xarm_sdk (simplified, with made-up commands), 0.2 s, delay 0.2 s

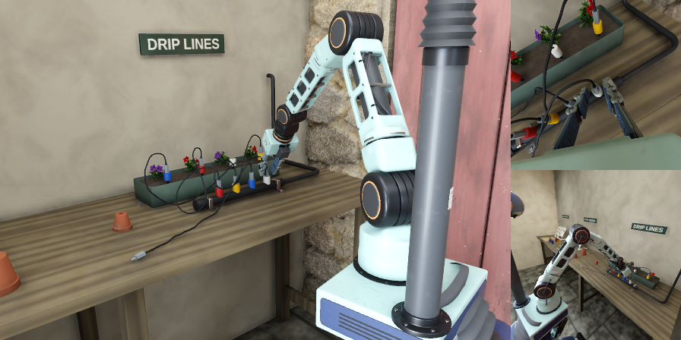R 614 -315 87, 58 -30 -76, -47 -89 0, 32. Base. Camera -280 740 471, 65 -71 -27, -75 -67 -2
arm.set_servo_cartesian([613.6, -314.7, 86.9, -179.6, -40.7, -28.0])
arm.set_gripper_position(200)
base.move(0.0, 0.0, 0.0)

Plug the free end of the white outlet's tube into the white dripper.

arm.set_servo_cartesian([595.1, -292.2, 113.8, -178.0, -40.8, -29.6])
base.move(0.0, 0.1, 0.0)
